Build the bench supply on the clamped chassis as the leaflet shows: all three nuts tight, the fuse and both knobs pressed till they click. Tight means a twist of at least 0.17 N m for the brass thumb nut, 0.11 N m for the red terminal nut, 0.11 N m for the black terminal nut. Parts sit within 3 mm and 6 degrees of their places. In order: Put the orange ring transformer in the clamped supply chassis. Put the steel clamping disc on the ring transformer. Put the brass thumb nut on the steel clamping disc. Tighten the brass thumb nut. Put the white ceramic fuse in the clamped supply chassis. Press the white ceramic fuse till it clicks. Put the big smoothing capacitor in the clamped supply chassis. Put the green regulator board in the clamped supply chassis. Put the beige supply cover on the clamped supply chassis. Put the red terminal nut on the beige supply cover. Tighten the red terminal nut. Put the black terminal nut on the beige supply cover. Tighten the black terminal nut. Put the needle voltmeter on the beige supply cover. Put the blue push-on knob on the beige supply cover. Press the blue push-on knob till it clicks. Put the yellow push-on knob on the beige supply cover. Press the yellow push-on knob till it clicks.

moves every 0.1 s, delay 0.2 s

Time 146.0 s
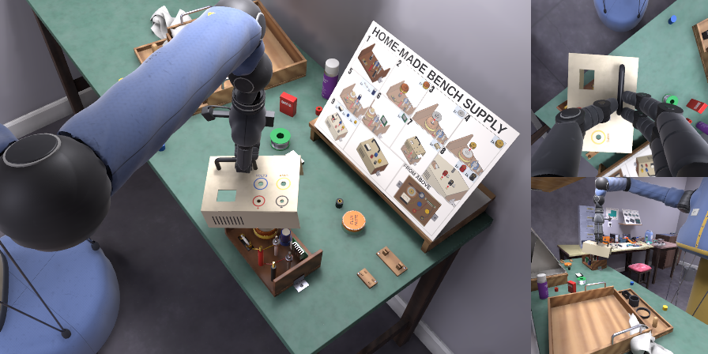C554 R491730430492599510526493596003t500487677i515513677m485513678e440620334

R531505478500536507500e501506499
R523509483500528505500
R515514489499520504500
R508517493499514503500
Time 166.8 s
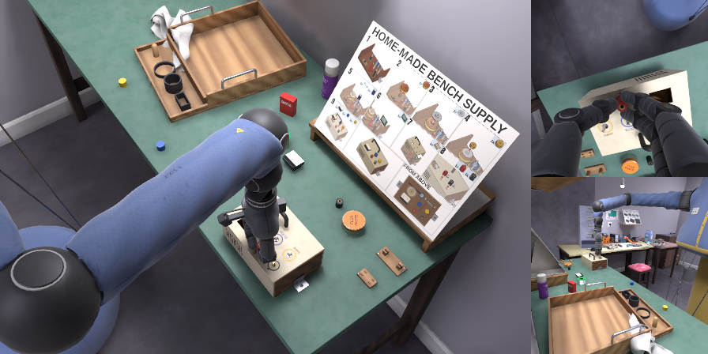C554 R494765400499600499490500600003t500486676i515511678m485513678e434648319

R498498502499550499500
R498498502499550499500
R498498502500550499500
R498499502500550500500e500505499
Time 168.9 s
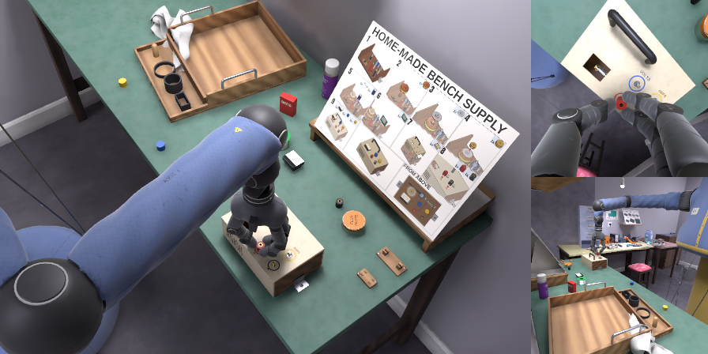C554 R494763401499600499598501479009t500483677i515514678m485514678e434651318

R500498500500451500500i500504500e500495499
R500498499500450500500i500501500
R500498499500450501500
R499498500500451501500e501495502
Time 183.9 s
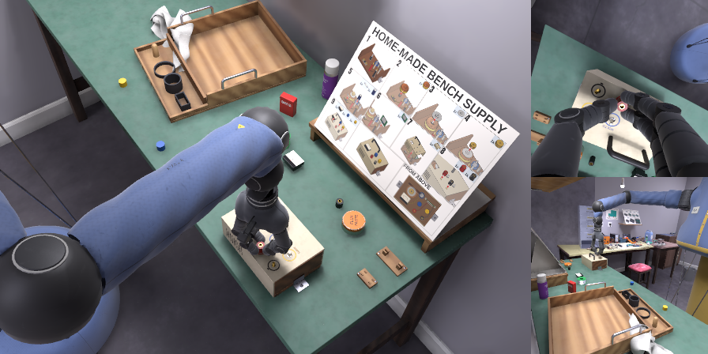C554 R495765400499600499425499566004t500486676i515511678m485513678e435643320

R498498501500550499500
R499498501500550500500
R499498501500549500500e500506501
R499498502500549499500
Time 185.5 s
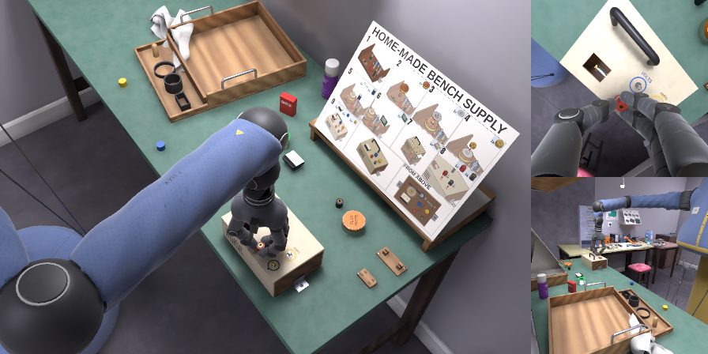C554 R494765401498600499597501475003t500485677i515510677m485512678e434652319

Rt500507497i500497499m500496498e502497500
Rt500502500i500499500m500499500
R499495501500498500500t500499500i500501500m500501500
R499493501500496500500t500498500i500502500m500502500
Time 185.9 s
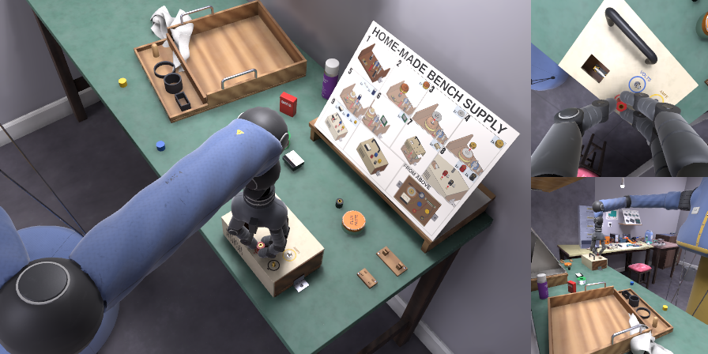C554 R494765401499600499597501474004t500484677i515510678m485512678e434652319

R499491501500490499500t500497500i500504500m500503500e499493500
R499490500500483500500t500496500i500505500m500504500
R499492500500469500500t500496499i500507500m500506500
R499497499500457500500t500498499m500504500
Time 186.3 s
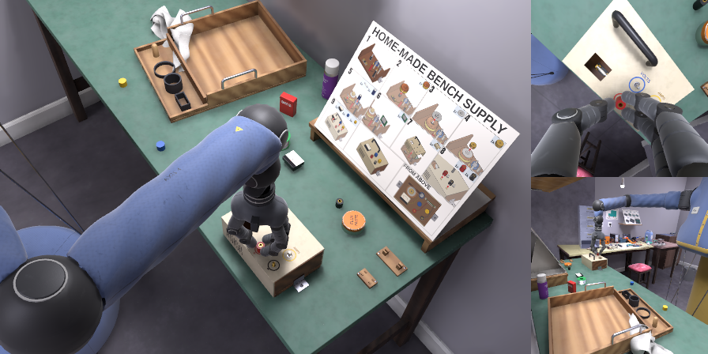C554 R494762401499600499599501488012t500481678i515514678m485515678e434649318

R499499499500452500500e500495500
R499499499500451500500
R500498500500450500500i500501500
R499499500500450500500e501494502
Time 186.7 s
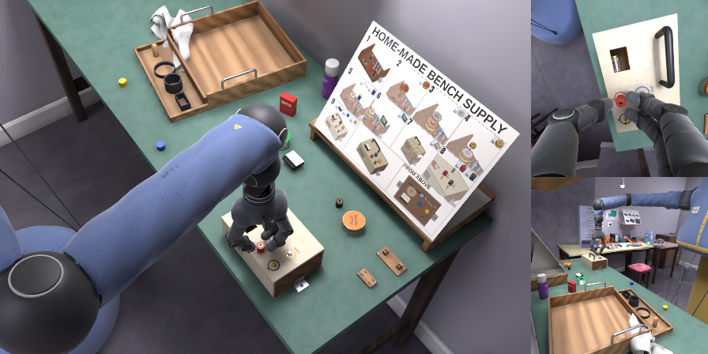C554 R494762401499600499590501543018t500479677i515519678m485519678e434647318

R500498500500451500500
R500497500500451500500
R500498500500451501500
R501498501500451501500e503494504
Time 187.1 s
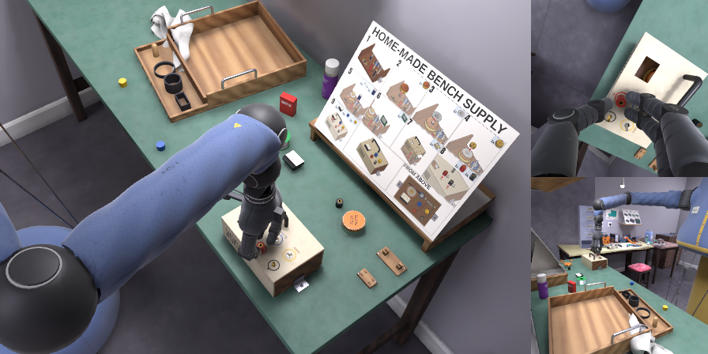C554 R494762400499600499530501595018t500479677i515519678m485519678e434644319

R501499501500451500500
R500498501500450500500
R499499501500450500500e501494502
R500498502500451500500
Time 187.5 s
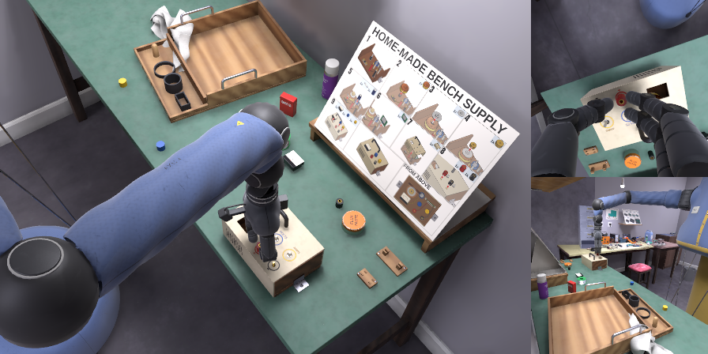C554 R495762400498600499459500591018t500479677i515519678m485519678e435642320

R500498502500451500500
R500498502500451500500e503493505
R499498502500451500500
R499498503500451500500
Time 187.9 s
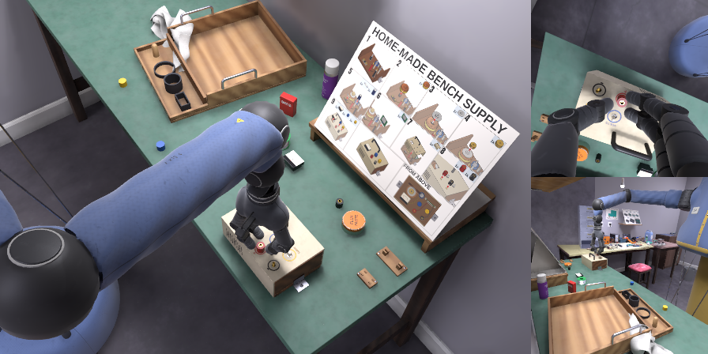C554 R496762401499600499409499542018t500479677i515519678m485519678e435638321

R498498502500450500500e502494504
R499498502500451500500
R498498502500451500500
R498499502500451500500e502494504
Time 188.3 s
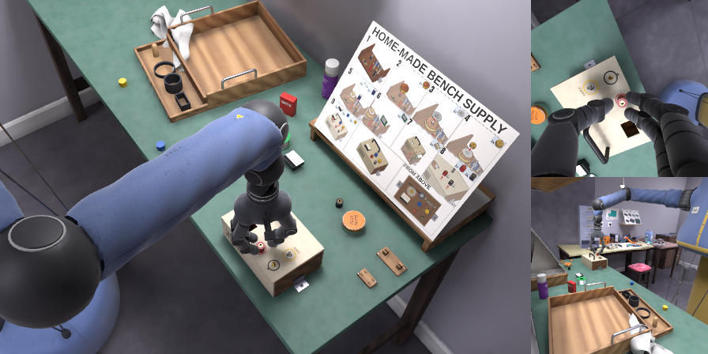C554 R496762401499600499404499471018t500479677i515519678m485519678e436635323

R498498502500451500500
R498498502500451501500e502493504
R497499501500450501500
R498498501501450500500e501492504
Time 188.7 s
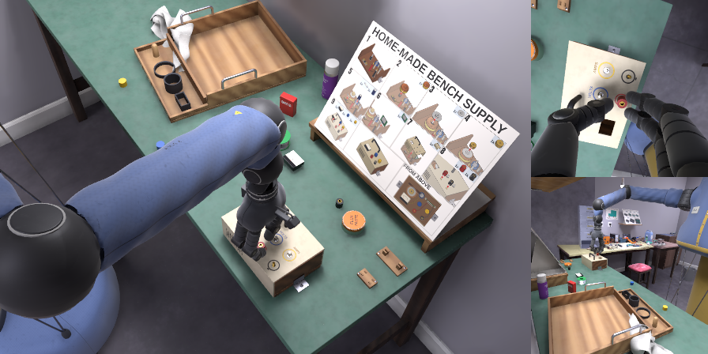C554 R495762402499600499440498420018t500479677i515519678m485519678e437632324

R497498501501451500500
R497498500500451500500
R497499500500451500500e502491506
R497502500500451501500
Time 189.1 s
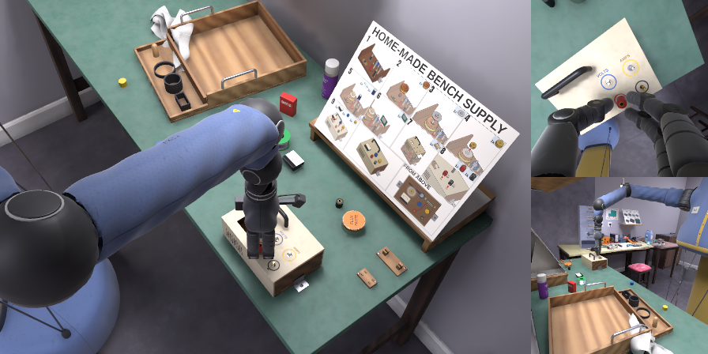C554 R495762402499600499508499400018t500479677i515519678m485519678e437628325

R497505500500452501500
R498506500500467500500
R499504501e501508499
R498502501500498500500e500509497
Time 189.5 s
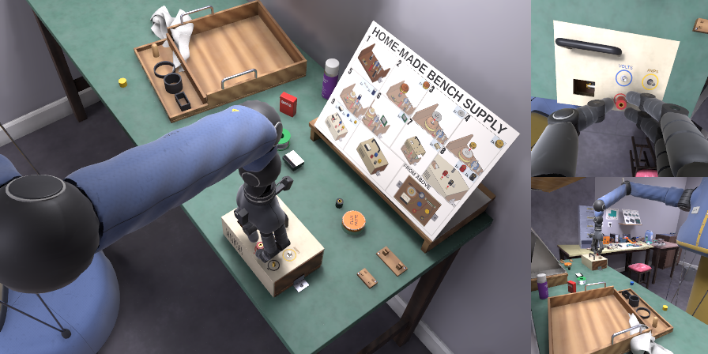C554 R494764402499600499572500431018t500479677i515519678m485519678e438625328

Re500506498
R499498501
hold
Rt500502500i500498500m500498500
Rt500505500i500495500m500495500
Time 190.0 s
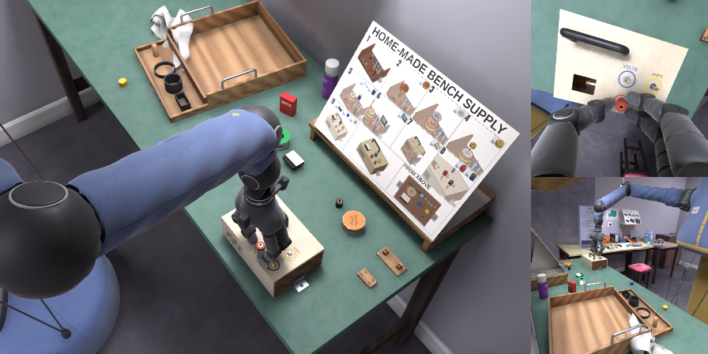C554 R494765402499600499574500432018t500479677i515519678m485519678e438626327

hold
Rt500505500i500495500m500495500
R499498500500501500500t500505500i500495500m500495500
Rt500500499i500495500m500499500
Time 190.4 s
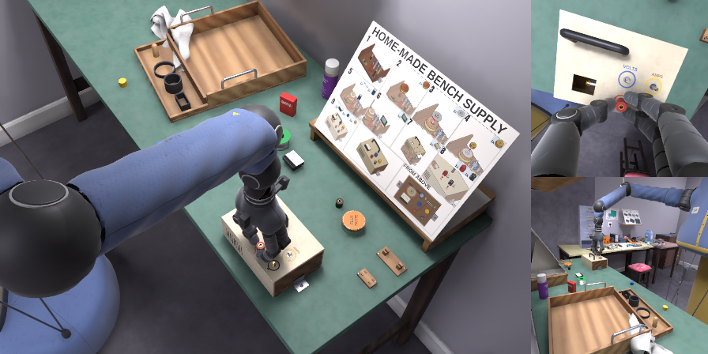C554 R494765402499600499574500432009t500483677i515515678m485515678e438626327

R499499501500502500500t500499500i500495500
R499499501500508500500i500495500
R499499501500515500500t500504499i500499499m500496499
R499499501500527500500t500508497i500498498m500493498
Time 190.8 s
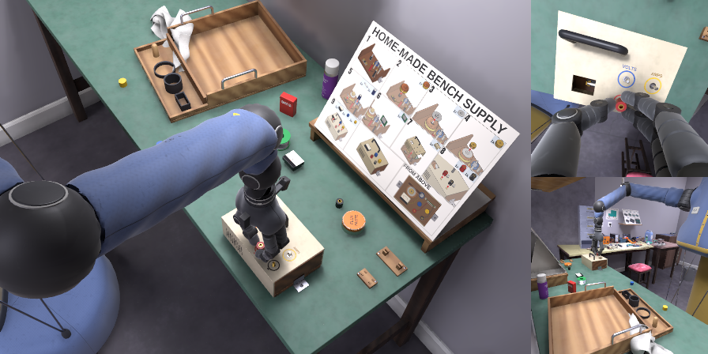C554 R494765402499600499570500428008t500482677i515510679m485514679e438627327

R499499502500540500500t500511496i500496497m500491497
R500498501499548499500t500508497i500496498m500493497
R500498501499549499500t500508497i500495498m500493497e500511497
R500498501499549499500m500492497
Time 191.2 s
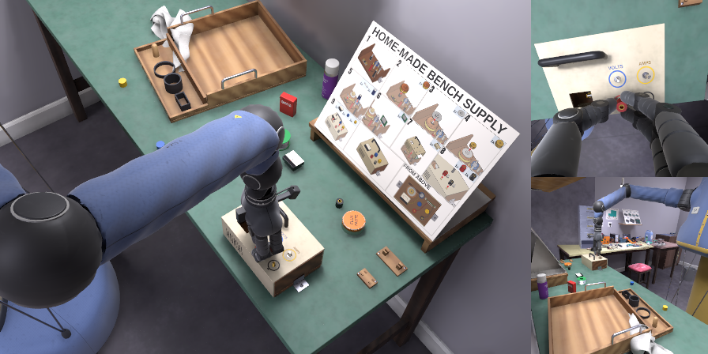C554 R494765402498600499525500403004t500485676i515510678m485513678e437631325

R501498501500549500500e500509498
R500498500500549500500
R500498500500550499500
R500498500499549499500e500510498
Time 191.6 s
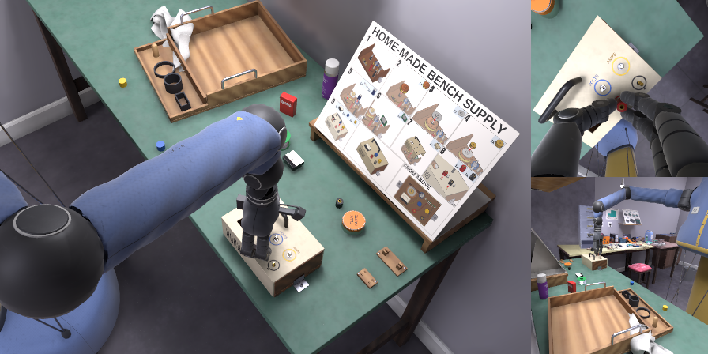C554 R495765402498600499454499411004t500485676i515510678m485513678e437634324

R500498500499549500500
R500498500499549500500
R500498500500549499500e498509496
R499498500500550499500
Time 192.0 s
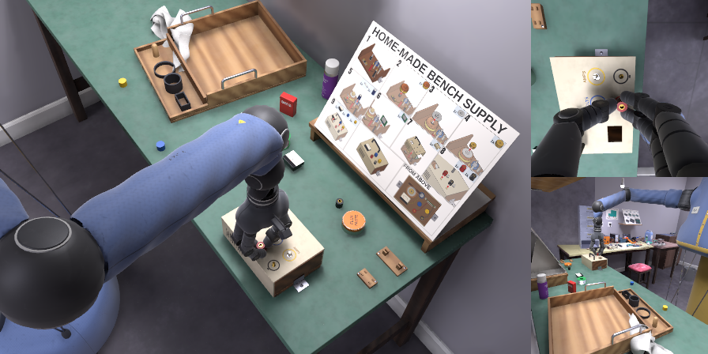C554 R495765401498600499411498455004t500485676i515510678m485513678e437637323

R499498500499550499500
R499498500499549500500e499509497
R499498500500549500500
R499498500500549499500e498507497
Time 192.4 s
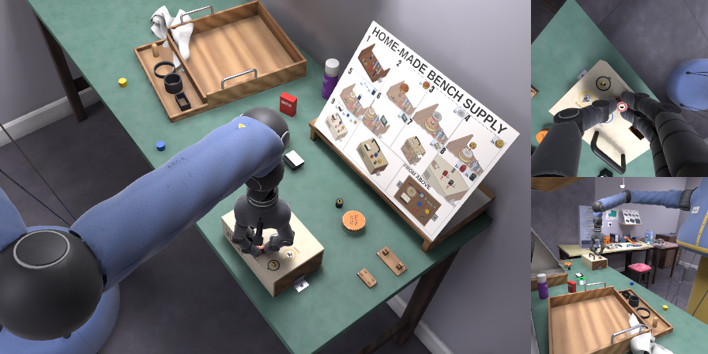C554 R495765401498600499406499534004t500485676i515511678m485513678e436642321

R499498500499549499500
R499498501499549500500
R499498501500550500500e499509498
R499498501500550499500
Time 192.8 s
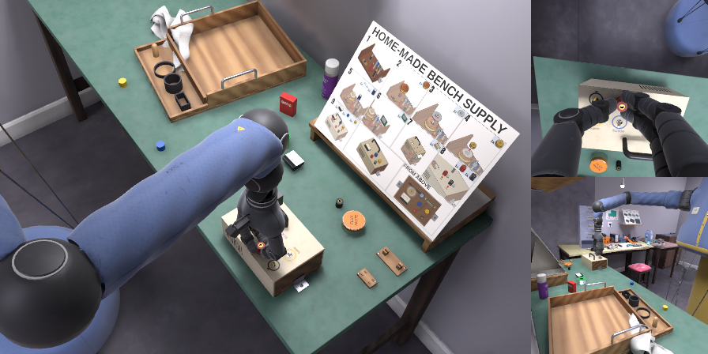C554 R495765400499600499444500583004t500485676i515511678m485513678e435644320

R498498501499549499500
R498498501499549499500e499507498
R499498502500550499500
R499498502500549499500e499506499
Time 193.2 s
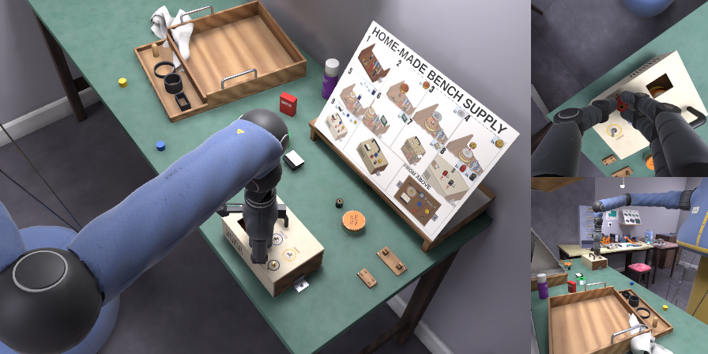C554 R494765400499600499522501598004t500485676i515511678m485512678e434648319

R499498502500549500500
R499498502500549500500
R499498502500549499500
R499498502499550499500
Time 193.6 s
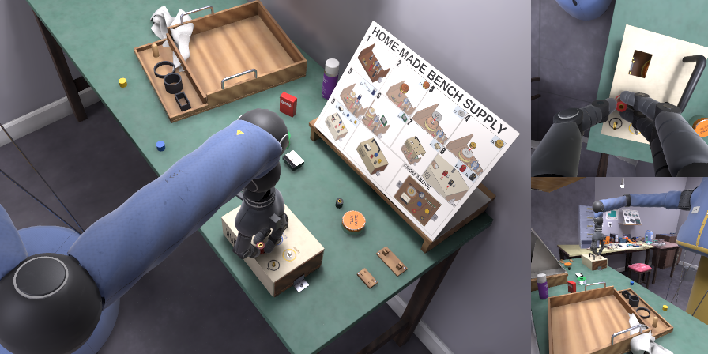C554 R494765401498600499581502559004t500485677i515510677m485512678e434651319

R499498502499550500500
R500499502500549500500e501501501
R500498502500537499500
R499498501500517499500
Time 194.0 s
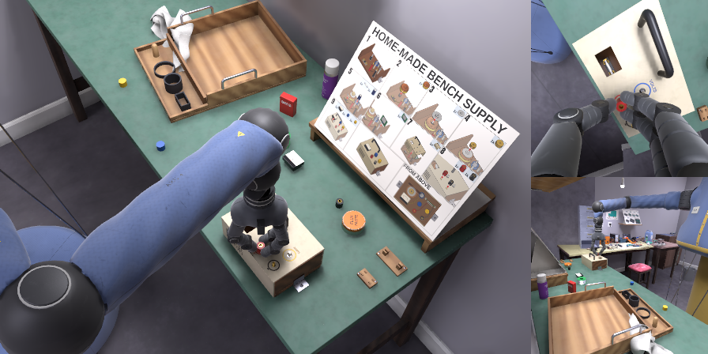C554 R494765401498600499600502490004t500485677i515510677m485511678e434653319

R499498501500504500500
hold
Rm500495498
Rt500504498i500498499m500497499
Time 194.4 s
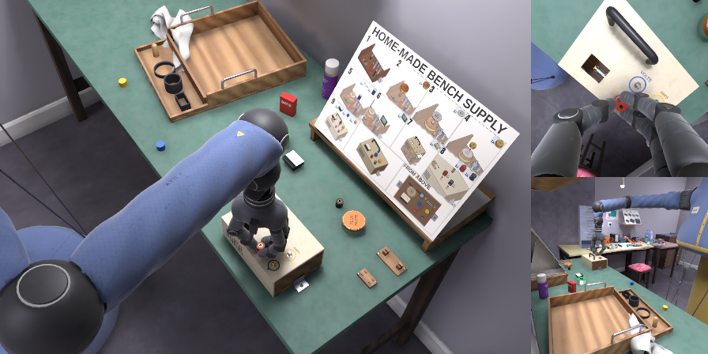C554 R494765401498600499597502475004t500484677i515510677m485511678e434653319

Rt500499500i500501500m500501500e501495501
R499496501500499500500t500498500i500502500m500502500
R499493501500498500500t500497500i500503500m500503500
R499491500500494500500t500497500i500504500m500504500
R499490500500487500500t500496500i500507500m500506500
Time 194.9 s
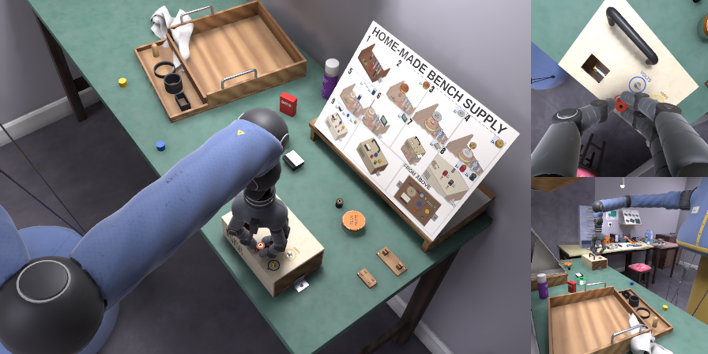C554 R494765401498600499597502476008t500482677i515511678m485513678e434651319

R498492500500475500500t500498500
R498496500500461500500m500503500e500495500
R499498499500453500500e501492502
R500498499500450500500i500501501
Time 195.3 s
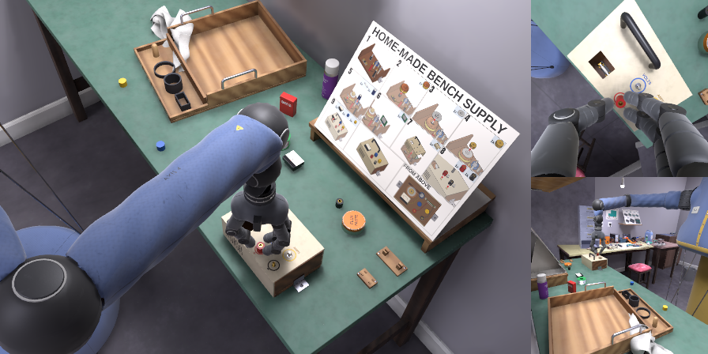C554 R494762401498600499600502503017t500479677i515518677m485519678e434649318

R500497500500450500500
R499500500500450500500e501497502
R500498500500451500500
R501498500500451500500
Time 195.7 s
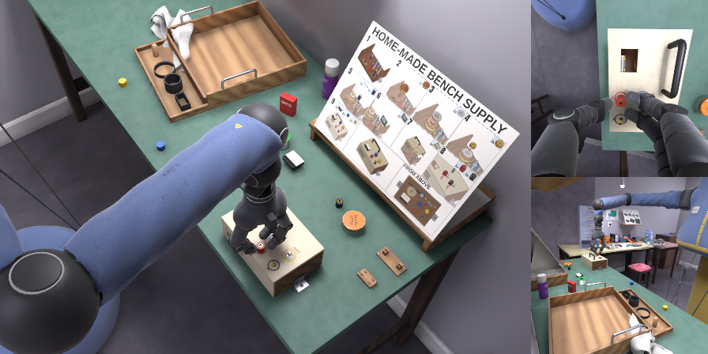C554 R494762401499600499572502569018t500479677i515519678m485519678e434646319

R500498500500450501500e501493501
R500498500500450501500
R501497501500450500500
R500499501500451500500e501496501
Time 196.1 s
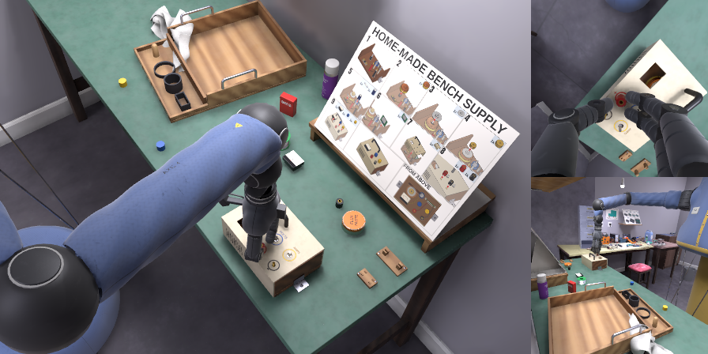C554 R495762400498600499508501600018t500479677i515519678m485519678e434643320

R500499501500451500500
R500498501500450500500e502493503
R500498502501450501500
R500498503501451501500e503493505
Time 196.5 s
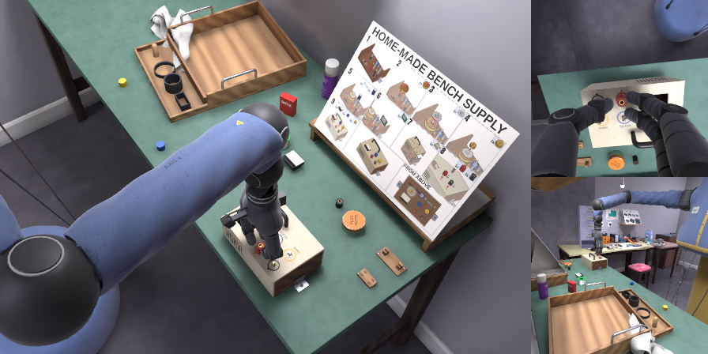C554 R495762400499600499448500585018t500479677i515519678m485519678e435641320

R499499502500450500500
R499498502500450499500
R498498502500450500500e502494504
R499498502500450500500
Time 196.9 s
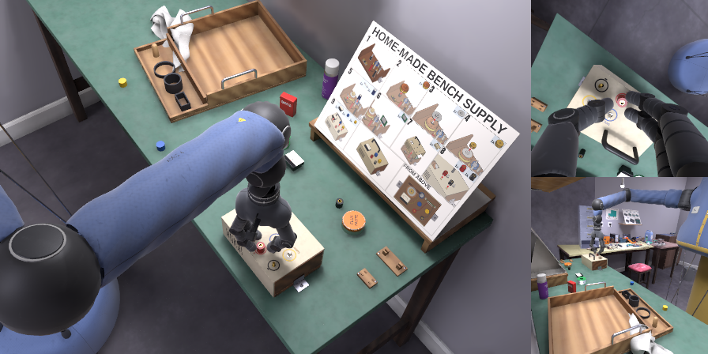C554 R496762401498600499402499519018t500479677i515519678m485519678e436637322

R499498502500450500500e502493504
R498499502501451501500
R497498503501451501500e502493504
R497498502500451500500
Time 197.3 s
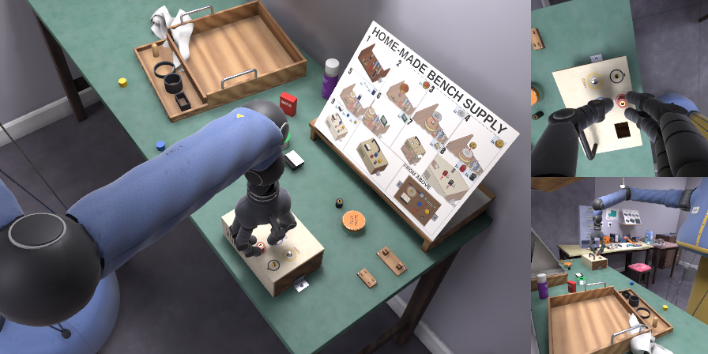C554 R495762401499600499414498449018t500479677i515519678m485519678e436634324

R497498501500450500500e502491505
R498500501501450500500
R498502501501450500500
R497506500500454500500e502496504
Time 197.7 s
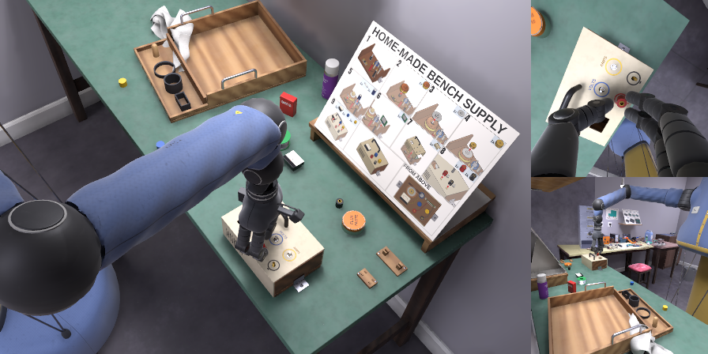C554 R495762402498600499470498405018t500479677i515519678m485519678e437630325

R498506501500471500500e503502504
R498504501500489500500e501509499
hold
hold
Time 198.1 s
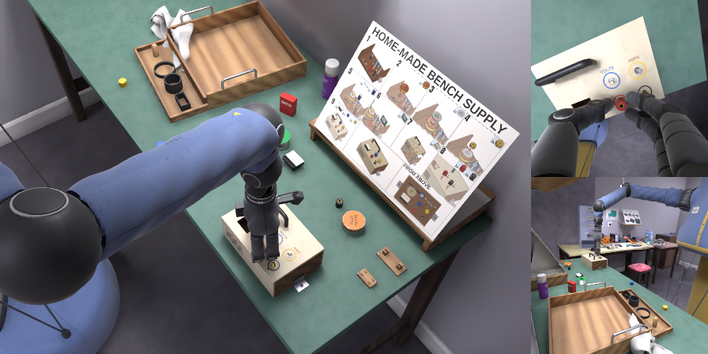C554 R494765402498600499522499403018t500479677i515519678m485519678e437630326

hold
R499498500t500505500i500495500m500495500
Ri500494500
R498499500500501500500t500506500i500494500m500495500
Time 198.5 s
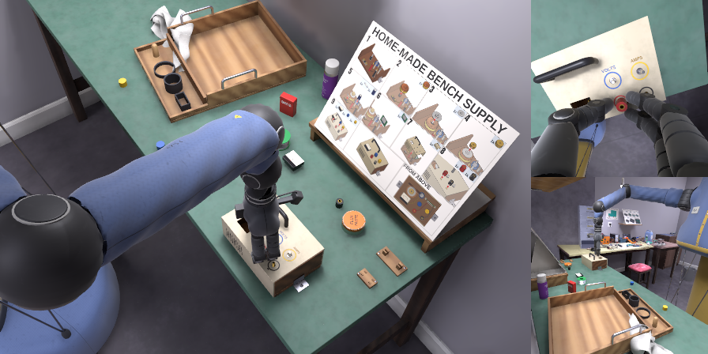C554 R494765402499600499523499403018t500479677i515519678m485519678e437630326

R498499500t500506500i500494500m500494500
R499498500500502500500t500501500i500494500m500494500
R499498500500503500500t500502499i500498499m500499499
R499499501500508500500t500507497i500495498m500496498
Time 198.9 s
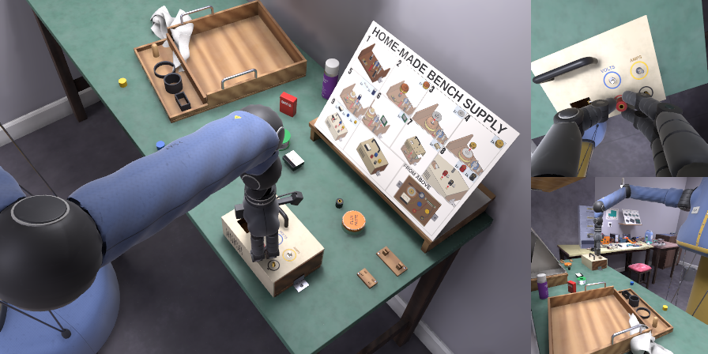C554 R494765402499600499521500402007t500484678i515513679m485513679e437631325

R499499501500516500500t500513494i500493496m500493496
R500498501499531500500t500514494i500491496m500491496
R500498501499543499500t500511496i500493497m500493497
R501498501499549499500t500512495i500492497m500492497e500509498
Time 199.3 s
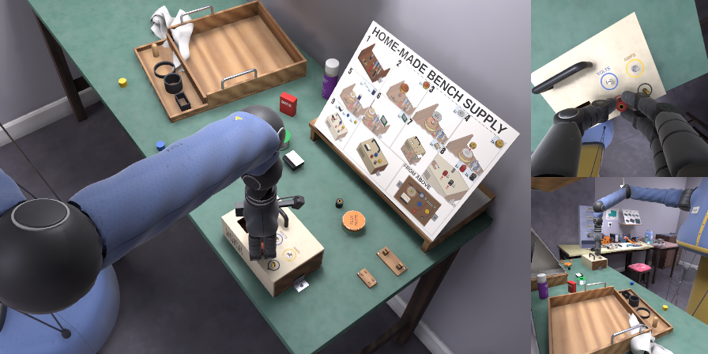C554 R495765402498600499496499400004t500485677i515511678m485512678e437633325

R500498500500550499500t500513495i500492497m500491497
R500498500500550500500t500514494i500491496m500490496
R500498500500550500500e500511498
R500498499499550500500
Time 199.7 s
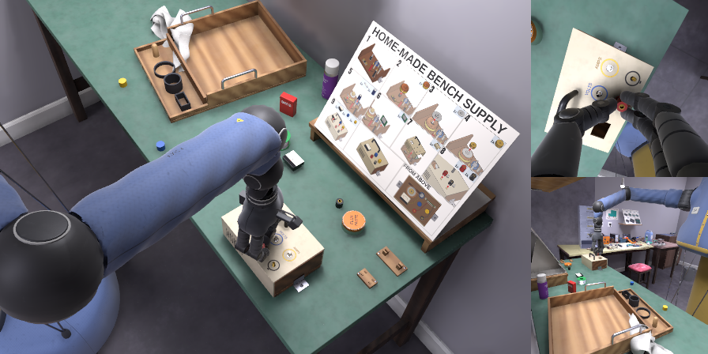C554 R495765402499600499431499428003t500486677i515511678m485513678e436637323

R500498499499550499500e500508499
R500498499499550499500
R499497499500550499500
R499497499500550500500e499509498
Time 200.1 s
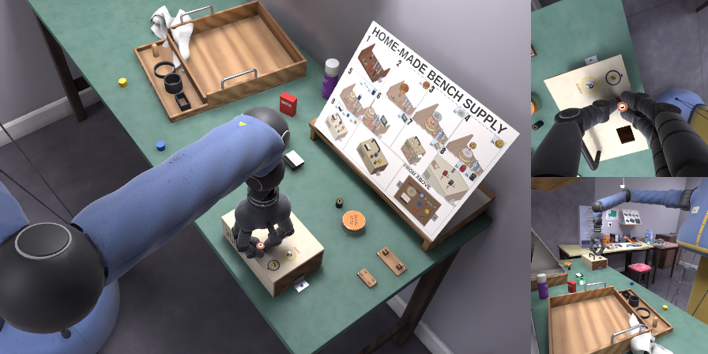C554 R495765401499600499400498493003t500486676i515511678m485513678e436640322

R499498500499550500500
R499497500499549500500
R499497500499550499500e498508496
R499498500500550499500
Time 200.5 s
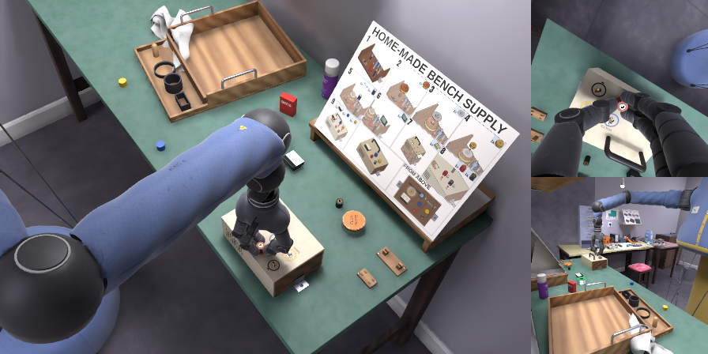C554 R495765400498600499421499561003t500486676i515511678m485513678e435643321

R499497500500550499500e498507497
R499497501499550500500
R499498501499550500500
R499497501500550499500
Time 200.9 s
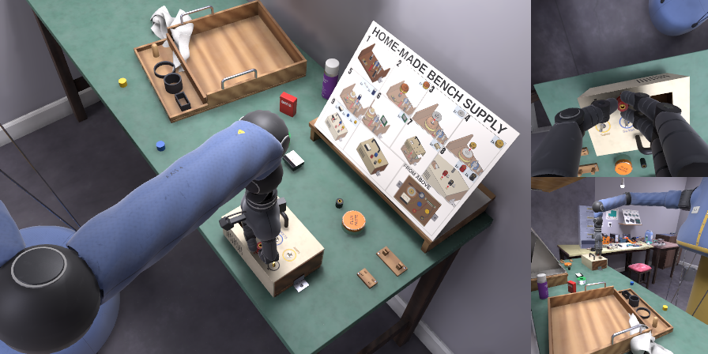C554 R494766400498600499482501598002t500487676i515510678m485513678e435646320

R499497501500550499500
R500497501499550499500e500504500
R500497502499550500500
R500497502500550499500
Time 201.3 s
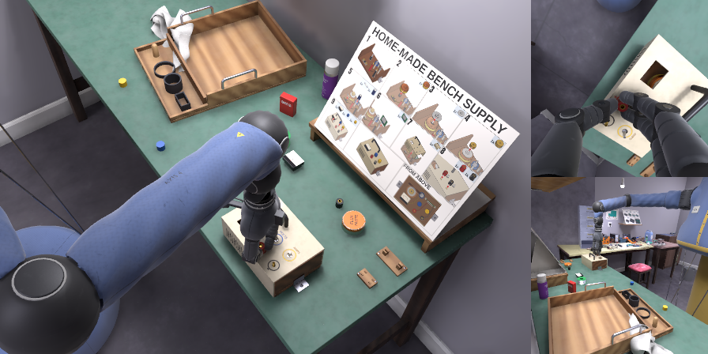C554 R494766400498600499544501590002t500487676i515508677m485514678e434650318

R501497502500551499500
R501497501500551499500
R501497501500551500500i500500499m500487495e502502501
R501497501500551500500i500500499m500489496
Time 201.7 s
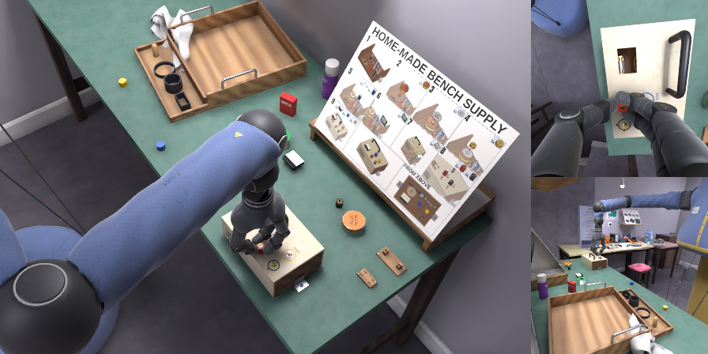C554 R493766401499600499596502529000t500487676i515501674m485514678e433653318

R502497501500542500500
R501497499500522500500t500513494i500505503m500487495
R501498499500507499500i500504502
hold
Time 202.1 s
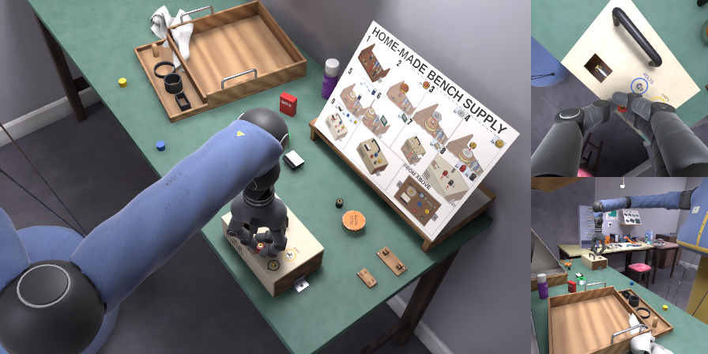C554 R493765402498600499597502475000t500487676i515497671m485515678e434654318

hold
Rt500507497i500503502m500493498e502494501
R501497499500499500500t500501500i500501500m500499500
R501495499t500499500i500502500m500501500
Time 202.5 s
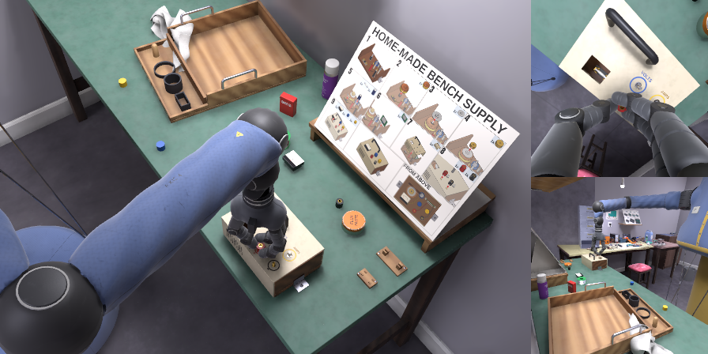C554 R493765402499600500596501473000t500486676i515496671m485514678e434653318

R500492499500497500500t500498500i500504501m500503500
R499490499499491500500t500498499i500506502m500504500
R499490500500482500500t500496499i500514504m500506500
R499493500500468500500t500495499i500519505m500503499
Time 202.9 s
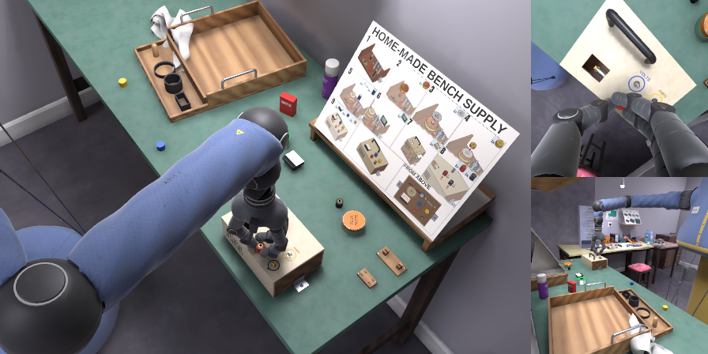C554 R494763401499600499598501479003t500482677i515498671m485517679e434651318

R498496500500457500500t500497500i500516505
R499498500500451500500e504466507
R499499499500450501500i500505502
R501497499500446500500e503474506
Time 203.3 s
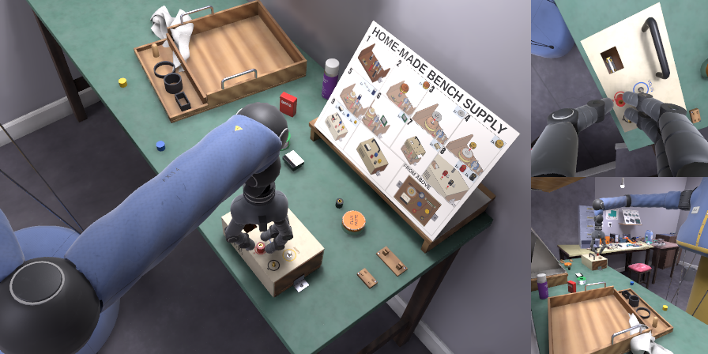C554 R494762401499600499597501524017t500478676i515516676m485520678e433650318

R500498499500447500500
R500501499501450500500e500495501
R500505499501451501500
R500507500500463500500
